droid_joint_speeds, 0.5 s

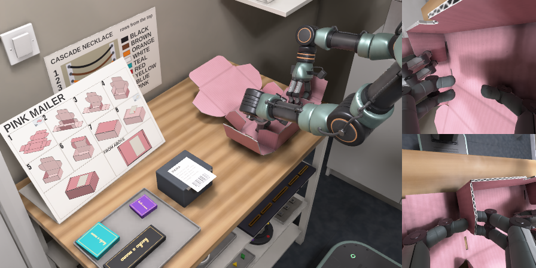R joints 24 -4 58 21 -94 -86, 479 -104 38, -22 41 -89, 9 91 40, 0, tips 0 -10 127, 12 8 130, -12 8 132. L joints 17 -8 57 40 -69 -105, 511 -3 33, 12 -71 -70, 11 71 -70, 36, tips 0 26 127, 12 -27 131, -12 -28 131. Torso joints 854. Base. Camera -62 987 927, 51 -56 -65, -75 -66 -1

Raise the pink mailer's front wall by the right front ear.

[0.02, 0.00, -0.03, -0.01, 0.00, 0.00, 1.00, 0.000, -0.012, 0.005, 0.000, 0.013, 0.009, 0.000, 0.014, 0.012, 0.00, 0.00, 0.00, 0.00, 0.00, 0.00, 0.60, 0.000, 0.000, 0.000, 0.000, 0.000, 0.000, 0.000, 0.000, 0.000, 0.000, 0.000, 0.000, 0.000]
